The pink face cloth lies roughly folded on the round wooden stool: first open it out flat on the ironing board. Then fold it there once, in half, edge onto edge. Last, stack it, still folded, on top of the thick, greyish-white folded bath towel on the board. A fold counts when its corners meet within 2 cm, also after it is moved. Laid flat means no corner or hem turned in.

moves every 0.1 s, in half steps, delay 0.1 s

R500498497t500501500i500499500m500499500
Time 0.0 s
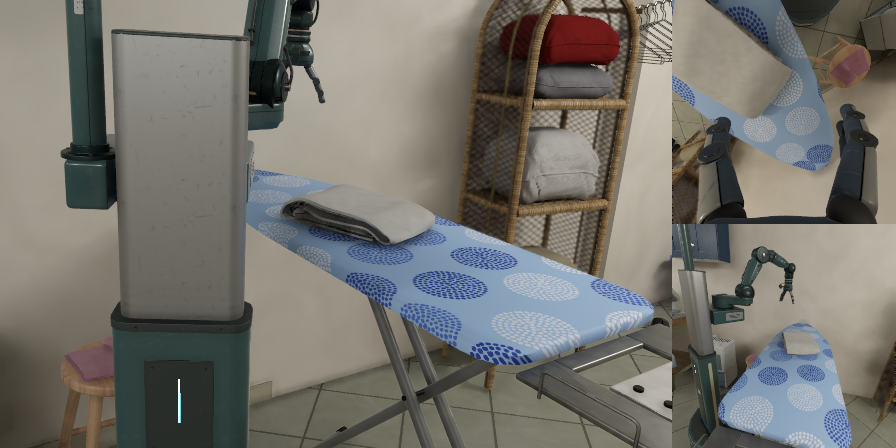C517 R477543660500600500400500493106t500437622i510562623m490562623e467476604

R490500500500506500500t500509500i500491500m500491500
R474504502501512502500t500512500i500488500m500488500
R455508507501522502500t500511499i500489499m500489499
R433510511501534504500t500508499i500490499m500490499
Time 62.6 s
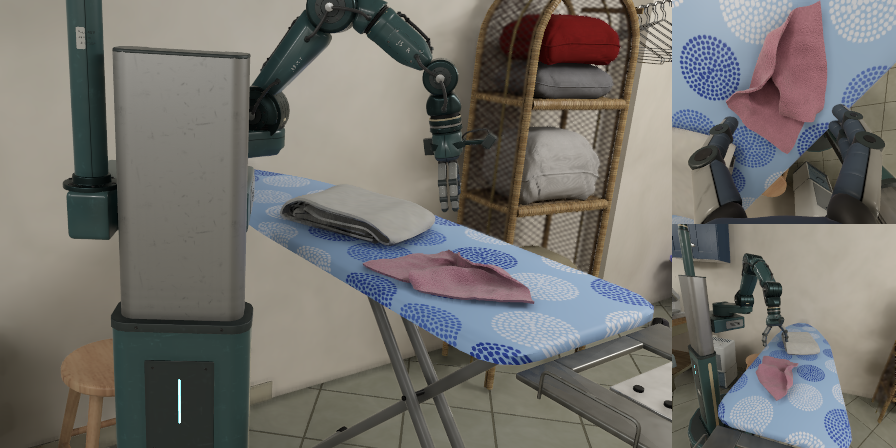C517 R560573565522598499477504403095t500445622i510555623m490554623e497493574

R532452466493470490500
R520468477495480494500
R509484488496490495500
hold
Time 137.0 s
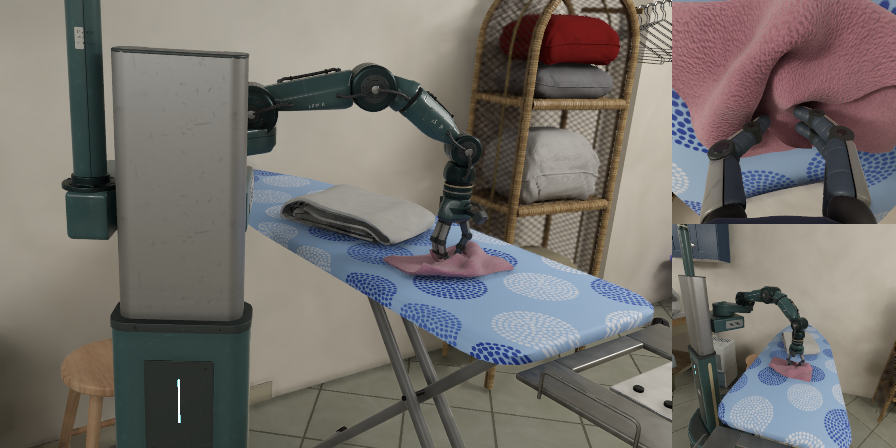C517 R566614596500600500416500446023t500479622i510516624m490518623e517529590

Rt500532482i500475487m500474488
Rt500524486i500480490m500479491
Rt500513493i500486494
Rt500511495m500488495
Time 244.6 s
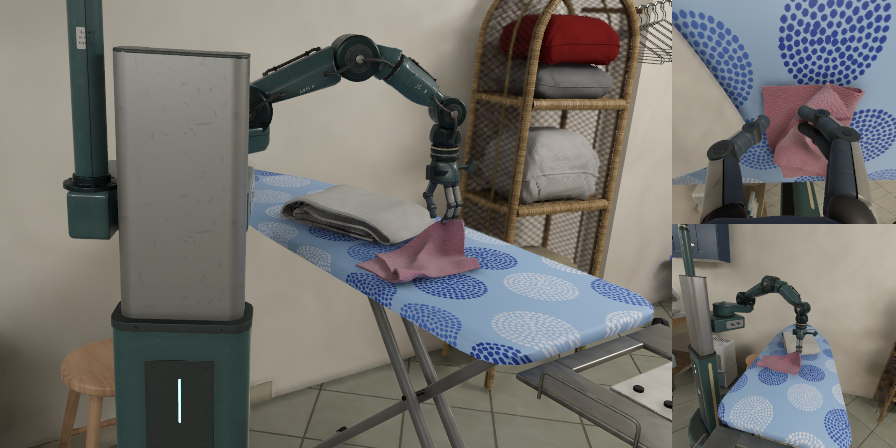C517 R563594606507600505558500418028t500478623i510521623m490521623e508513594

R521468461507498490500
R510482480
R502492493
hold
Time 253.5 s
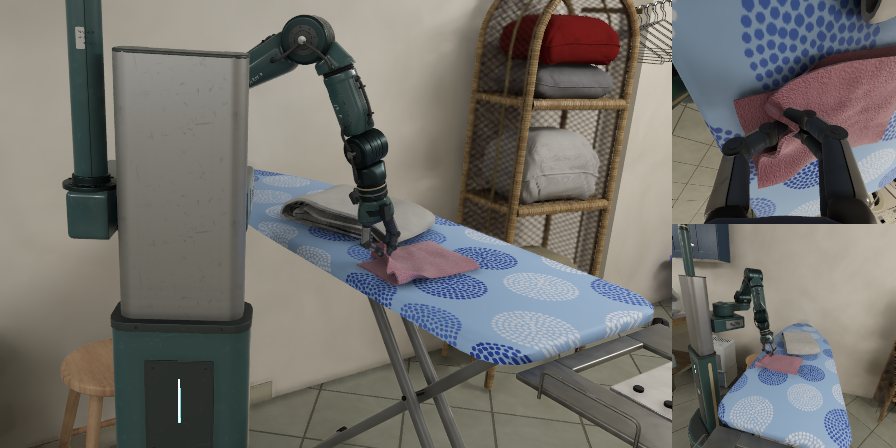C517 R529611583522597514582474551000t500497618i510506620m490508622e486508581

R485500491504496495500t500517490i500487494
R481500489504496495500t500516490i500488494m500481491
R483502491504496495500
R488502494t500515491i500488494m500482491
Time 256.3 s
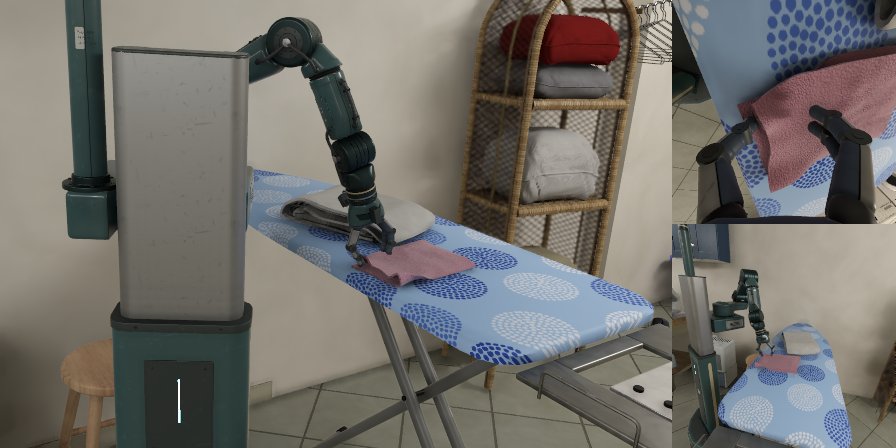C517 R524611580524596516580471553050t500467622i510532623m490532623e481508578

R483502491488500517500
R481502489487500520500
R480502487487500520500
R479502486489500519500
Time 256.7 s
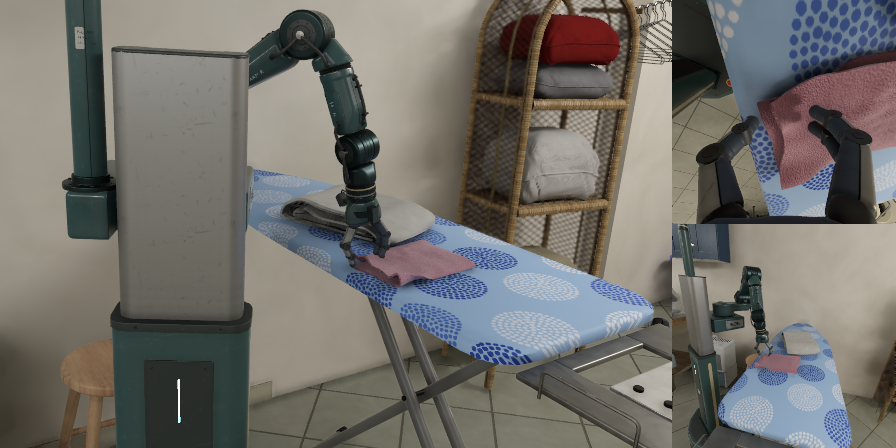C517 R520612578511599508582486555050t500467622i510532623m490532623e489504579

R476504486489500516500
R475498484489500516500
R476490486490500513500
R480476487495500506500
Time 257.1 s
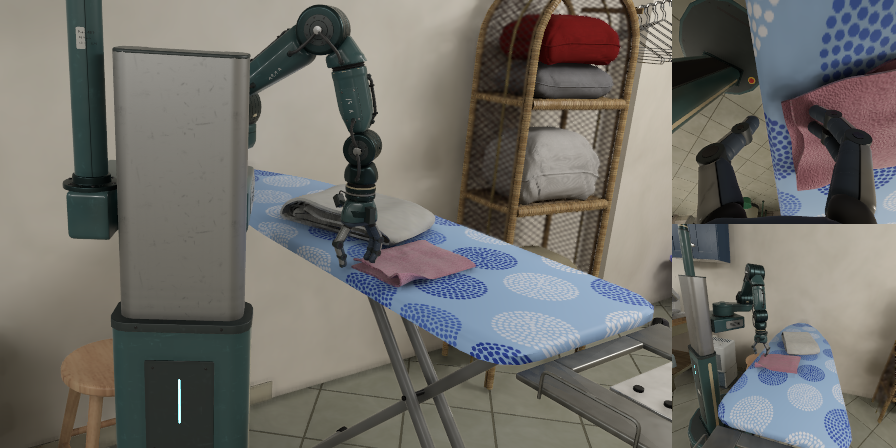C517 R515612575500600501583499556050t500467622i510532623m490532623e493503579

R488458494500500500500
R500446503503500498500
R514442515503498498500
R533442530504498499500
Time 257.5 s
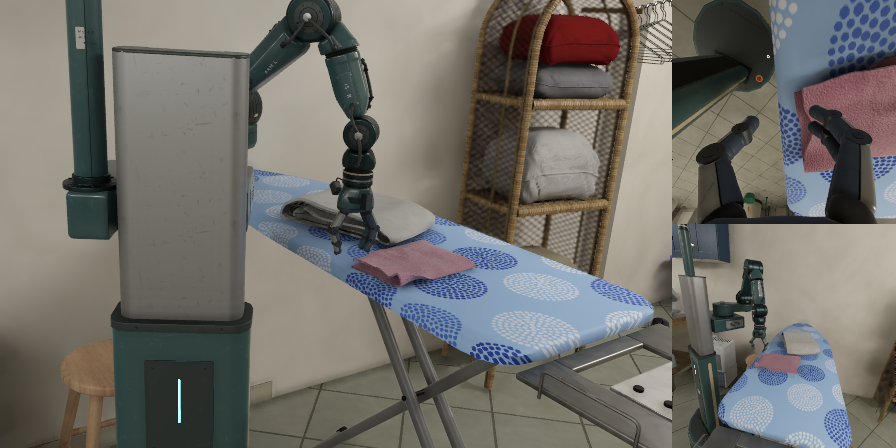C517 R513602574499600500583501556050t500467622i510532623m490532623e485495581

R552440548
R564436557504498502500
R568434559504498502500
R564438557504498502500
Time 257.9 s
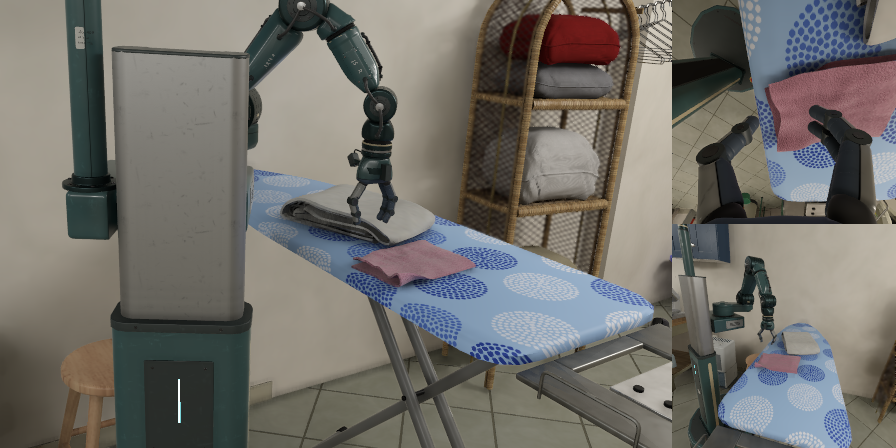C517 R525589585498600502582500557050t500467622i510532623m490532623e484493586

R556444550504498502500
R545456539
R531470527503498500500
R517482515
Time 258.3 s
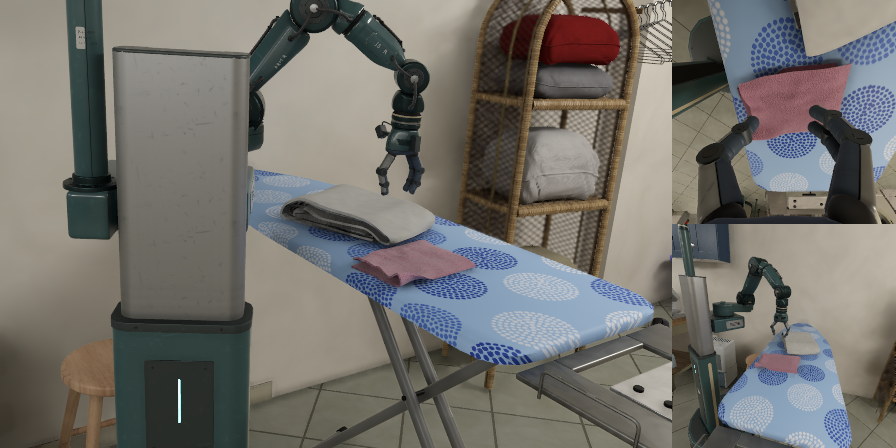C517 R537578595497600504581500558050t500467622i510532623m490532623e488494589

R506492505
hold
hold
hold
hold
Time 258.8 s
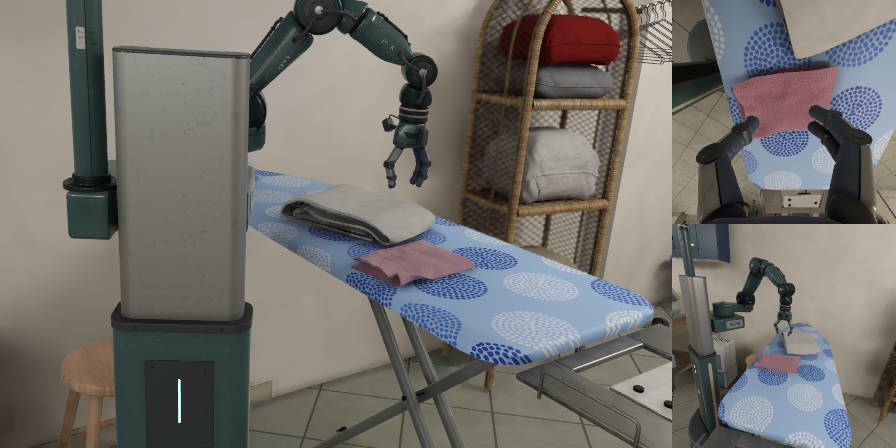C517 R539576597497600505581500559050t500467622i510532623m490532623e489494589

R496498498
hold
hold
hold
R499502498500510500500t500492500i500508500m500509500
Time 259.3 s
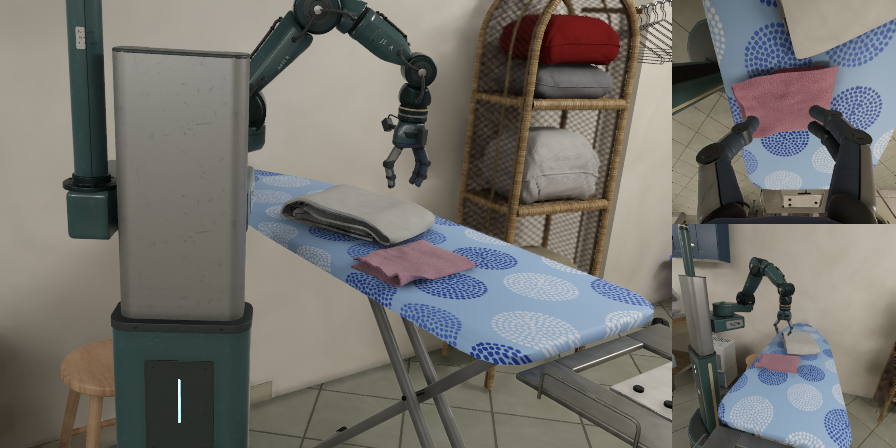C517 R538576597497600505581500559050t500467622i510532623m490532623e489494589

R502504499498520501500t500483500i500517500m500517500
R503508500498534501500t500483500i500517500m500517500
R503510500497548500500t500489500
R503512500496560501500
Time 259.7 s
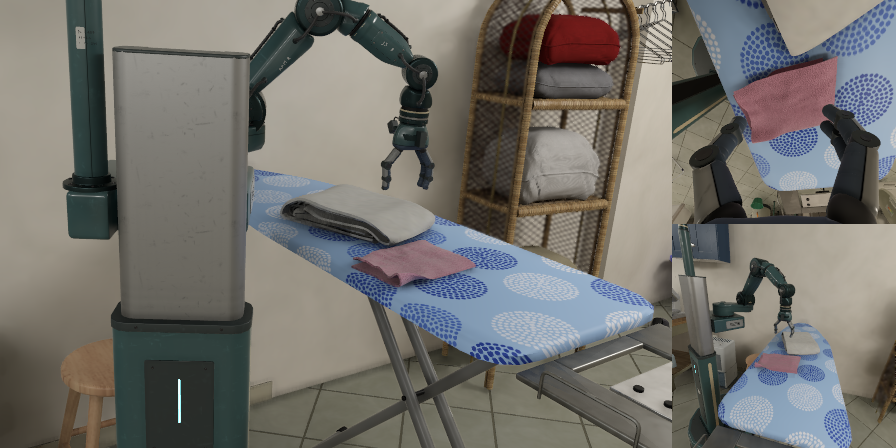C517 R539578597497600504591501541081t500452622i510547624m490547624e490495589

R504516499497570502500
R507516500497574502500
R507516500496576501500
R506516501497576500500
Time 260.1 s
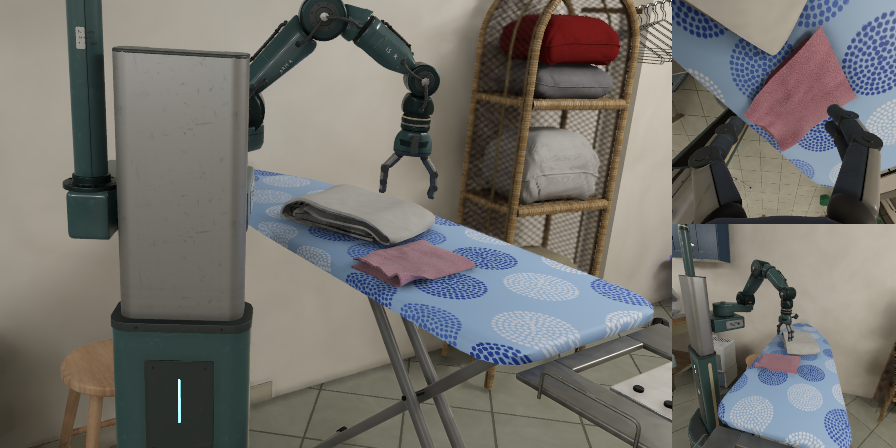C517 R541581597497600503599503489086t500449622i510550623m490550624e492497590

R504516502497576500500
R506516501497576500500
R506516501497576500500
R506516501497576500500
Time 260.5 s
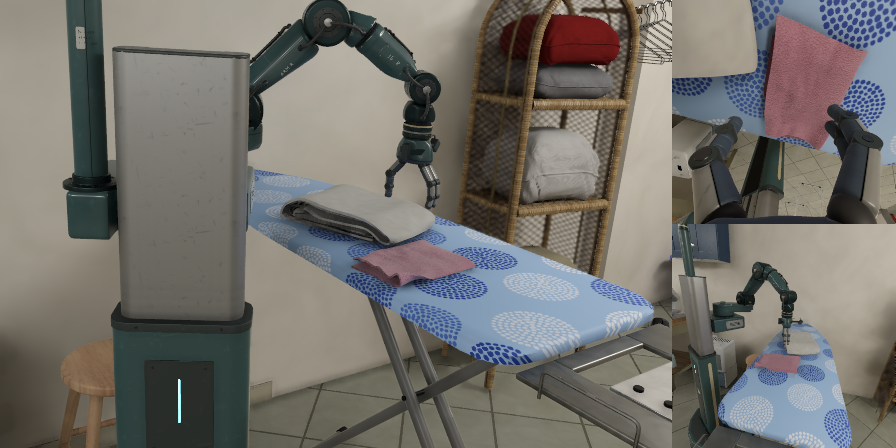C517 R543585598498600502572502431086t500449622i510550623m490550624e494500591

R506518501497576500500
R506516501497576500500
R506516501499576498500
R506518501499576498500
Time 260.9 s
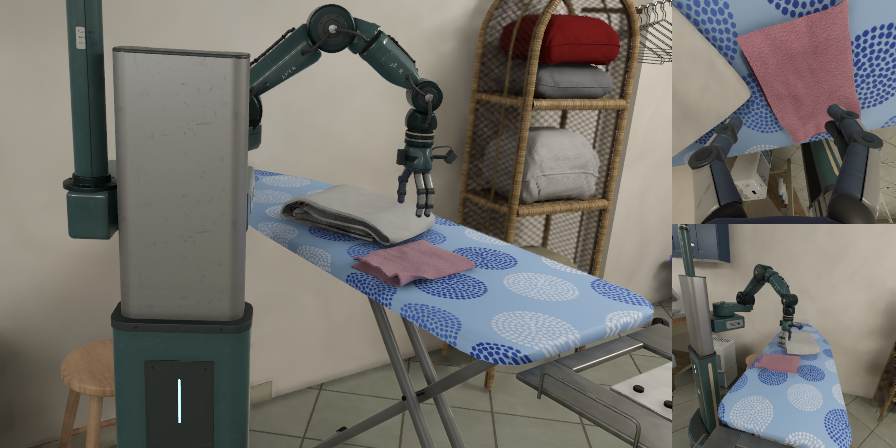C517 R544589598499600501522501403086t500449622i510550623m490550624e496503592

R502522503497576500500
R494534512496574501500
R486550521496570501500
R483554523494560499500
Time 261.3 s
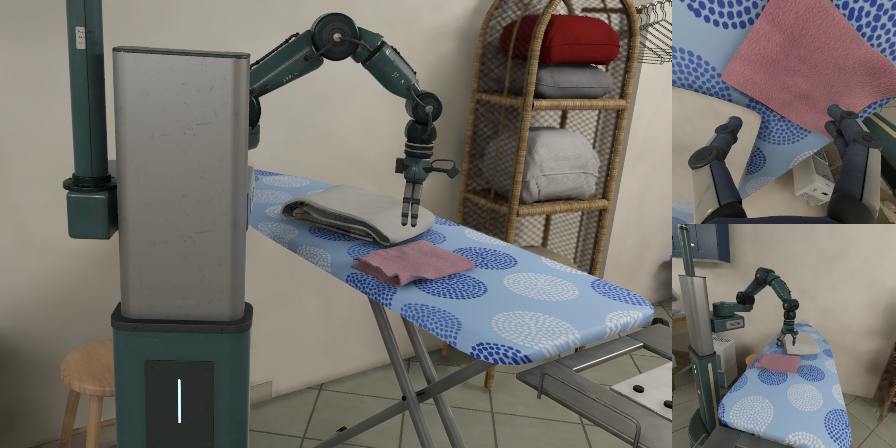C517 R544598601498600499467498406086t500449622i510550623m490550623e498508594

R481552522494548502500
R487544515497534502500
R492536509498520501500
R494530502499510498500
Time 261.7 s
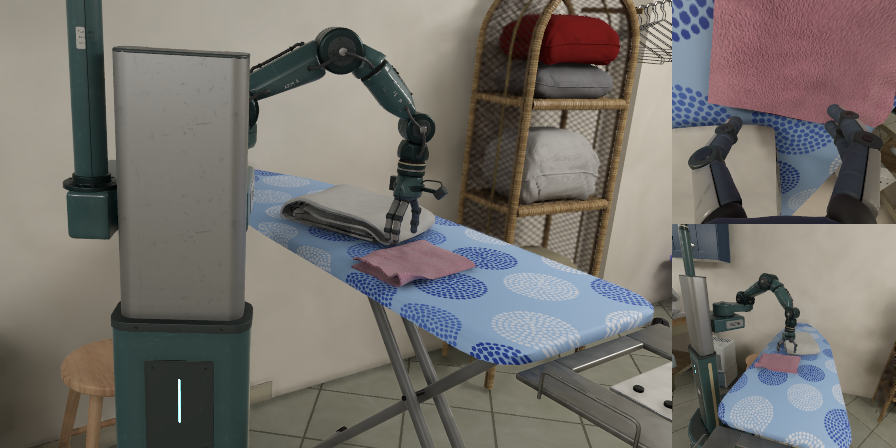C517 R541608604496600496443495418086t500449622i510550623m490550623e500514598

R499528498
R500528497500500500500
R499524496
R498514497
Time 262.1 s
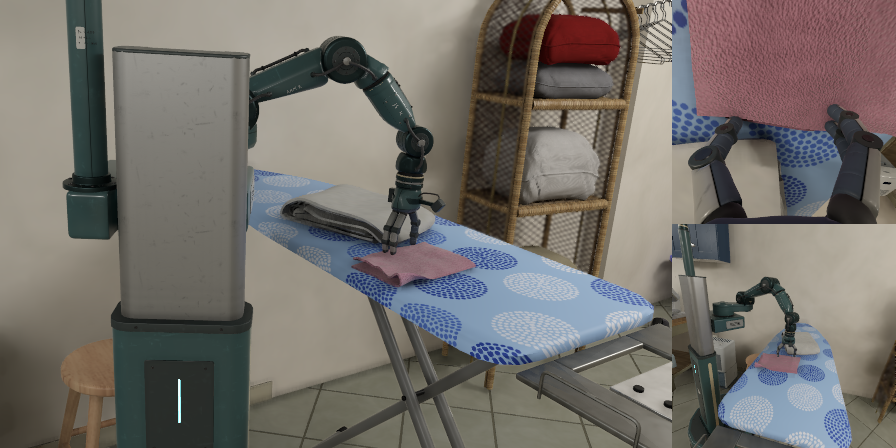C517 R541614604496600496442494419086t500449622i510550623m490550623e502517598

hold
hold
R500504500498502501500t500499500i500502500m500502500
R503504500498504501500t500489499i500512499m500511499
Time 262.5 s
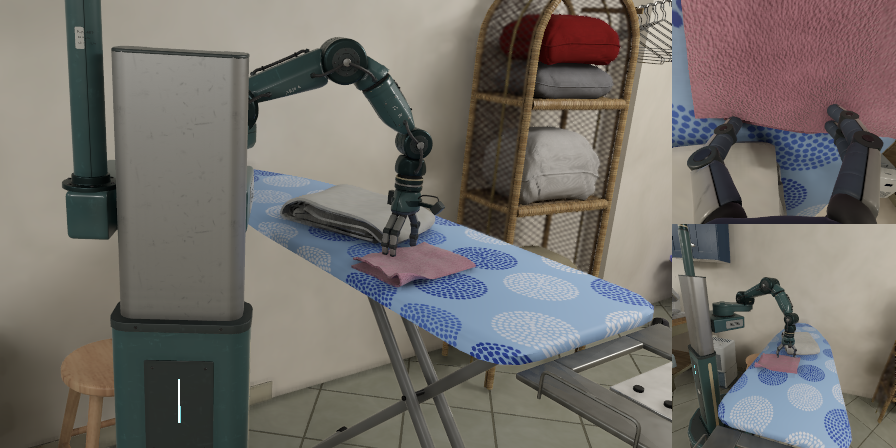C517 R541614604497600496441495419087t500449622i510550623m490550623e502517598

R504504502t500487500i500515499m500515499
R504504502500504500500t500486499i500515498m500516498
R504504505m500510497
R505506506498502501500t500497499i500500501m500501500
